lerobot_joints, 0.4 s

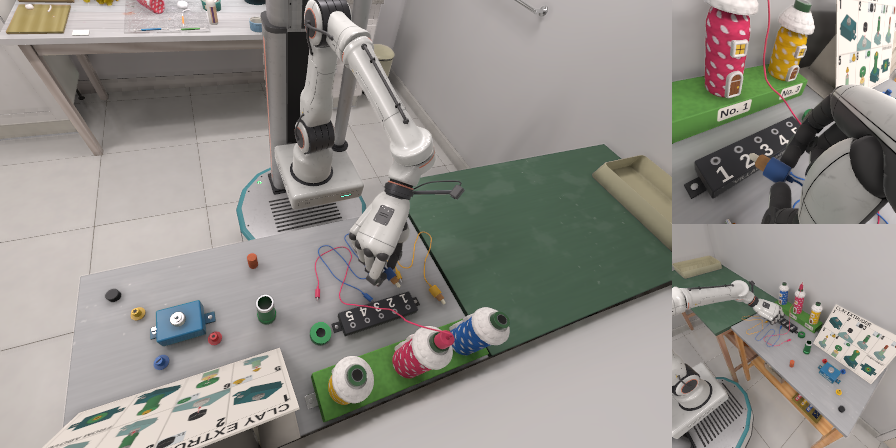R joints -10 -4 112 -60 56 83, 635 -10 60, 31 10 -95, 51 -86 8, 8, tips 24 44 154, 26 85 156, 9 63 91, -14 59 81, -31 59 73. Torso joints 154. Base. Camera 860 -307 698, -50 30 -81, 34 93 13
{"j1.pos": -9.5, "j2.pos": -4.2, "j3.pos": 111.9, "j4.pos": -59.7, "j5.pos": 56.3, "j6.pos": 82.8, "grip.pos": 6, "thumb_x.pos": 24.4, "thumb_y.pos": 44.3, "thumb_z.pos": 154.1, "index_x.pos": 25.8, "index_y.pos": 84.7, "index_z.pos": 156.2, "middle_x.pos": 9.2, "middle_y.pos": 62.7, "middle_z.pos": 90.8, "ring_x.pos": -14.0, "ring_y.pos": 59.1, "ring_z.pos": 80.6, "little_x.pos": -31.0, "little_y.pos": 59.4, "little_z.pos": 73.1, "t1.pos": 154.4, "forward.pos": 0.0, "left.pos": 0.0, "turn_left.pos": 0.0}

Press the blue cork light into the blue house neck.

{"j1.pos": -10.8, "j2.pos": -2.2, "j3.pos": 103.6, "j4.pos": -59.4, "j5.pos": 59.3, "j6.pos": 61.3, "grip.pos": 0, "thumb_x.pos": 25.6, "thumb_y.pos": 52.0, "thumb_z.pos": 151.8, "index_x.pos": 26.9, "index_y.pos": 77.0, "index_z.pos": 153.0, "middle_x.pos": 9.3, "middle_y.pos": 63.8, "middle_z.pos": 89.8, "ring_x.pos": -15.0, "ring_y.pos": 61.0, "ring_z.pos": 79.6, "little_x.pos": -30.9, "little_y.pos": 59.3, "little_z.pos": 72.2, "t1.pos": 154.4, "forward.pos": 0.0, "left.pos": 0.0, "turn_left.pos": 0.0}
